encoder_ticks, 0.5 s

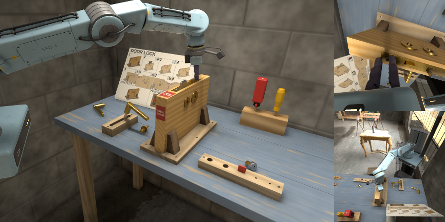R joints 1 68 25 30 -50 89 -166, 802 69 242, 16 2 -99, -47 -88 -9, 16. Torso joints 578. Base. Camera 353 -684 486, 36 83 -42, 92 -38 5
2054,2821,2332,2395,1476,3064,161,16,578,0,0,2048

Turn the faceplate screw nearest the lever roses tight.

2049,2828,2329,2378,1474,3074,154,0,578,0,0,2048
